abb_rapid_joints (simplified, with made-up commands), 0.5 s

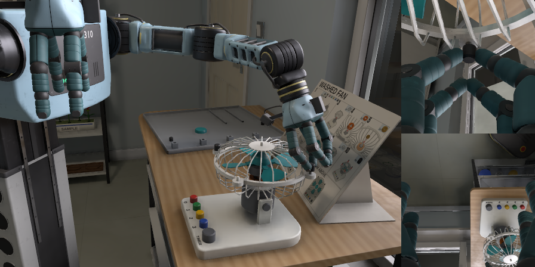R joints -14 111 45 121 -56 103 101, 343 -292 370, 0 0 -100, -57 82 0, 112, tips 19 -66 131, 19 66 131, -19 66 131, -19 -66 131. L joints 87 14 -87 61 -106 64 121, 669 26 193, 44 -19 -88, 33 94 -4, 9, tips 18 14 130, 19 -12 130, -19 -7 130, -19 4 131. Torso joints 732. Base. Camera 677 -653 483, -34 88 -34, 93 36 1
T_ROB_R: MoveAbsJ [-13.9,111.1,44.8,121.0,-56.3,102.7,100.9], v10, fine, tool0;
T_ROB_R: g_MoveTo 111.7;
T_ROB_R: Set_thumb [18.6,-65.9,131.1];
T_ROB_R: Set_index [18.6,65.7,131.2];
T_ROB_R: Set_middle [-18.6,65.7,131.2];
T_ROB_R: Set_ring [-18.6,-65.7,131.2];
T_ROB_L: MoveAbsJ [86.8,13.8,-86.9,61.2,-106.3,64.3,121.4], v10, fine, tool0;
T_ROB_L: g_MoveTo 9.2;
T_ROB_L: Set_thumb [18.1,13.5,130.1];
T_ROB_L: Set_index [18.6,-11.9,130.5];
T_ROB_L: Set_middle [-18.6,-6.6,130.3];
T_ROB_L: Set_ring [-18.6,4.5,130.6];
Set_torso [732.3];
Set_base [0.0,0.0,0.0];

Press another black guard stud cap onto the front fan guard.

T_ROB_R: MoveAbsJ [-14.0,111.1,44.9,121.0,-56.2,102.6,101.0], v10, fine, tool0;
T_ROB_L: MoveAbsJ [86.5,13.8,-87.0,61.1,-106.4,64.0,121.4], v10, fine, tool0;
T_ROB_L: g_MoveTo 0.0;
T_ROB_L: Set_thumb [18.6,2.9,125.9];
T_ROB_L: Set_index [18.6,7.9,120.3];
T_ROB_L: Set_middle [-18.6,11.1,120.1];
T_ROB_L: Set_ring [-18.6,-14.5,119.7];
Set_base [-0.1,0.0,0.0];
